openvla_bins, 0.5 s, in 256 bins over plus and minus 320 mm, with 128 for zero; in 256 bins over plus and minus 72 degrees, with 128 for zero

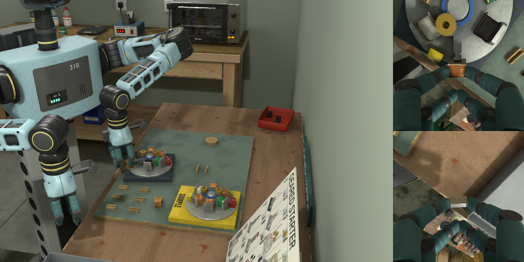R -307 202 944, 1 89 46, 48 40 -78, 18, tips 18 -17 130, 19 17 130, -19 6 130, -19 -3 131. L -232 99 1257, 1 87 49, 47 42 -77, 16, tips 19 14 129, 19 -18 131, -19 -6 130, -19 3 130. Base. Camera 733, -1 -89 -46

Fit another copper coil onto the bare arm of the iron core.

128 128 128 128 128 128 7 128 128 128 128 128 128 128 128 128 128 128 128 132 128 130 129 128 128 3 128 128 128 128 128 128 128 128 128 128 128 128 128 128 128
